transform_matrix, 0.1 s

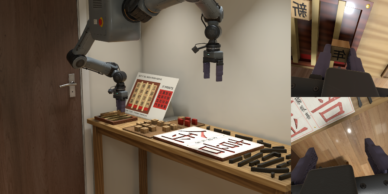R 325 -399 382, 0 0 -100, 0 -100 0, 94. L 189 447 76, 0 -1 -100, 25 -97 1, 33. Base. Camera -797 -2146 692, 40 90 -19, 91 -41 -2
right matrix: 1.000 -0.001 0.000 0.325 -0.001 -1.000 0.000 -0.399 0.000 0.000 -1.000 0.382; gripper: 0.094
left matrix: 0.968 0.252 0.003 0.189 0.252 -0.968 -0.005 0.447 0.002 0.006 -1.000 0.076; gripper: 0.033
base: 0.000 0.000 0.000

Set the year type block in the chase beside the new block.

left matrix: 0.967 0.253 0.003 0.186 0.253 -0.967 -0.002 0.498 0.002 0.003 -1.000 0.075; gripper: 0.000
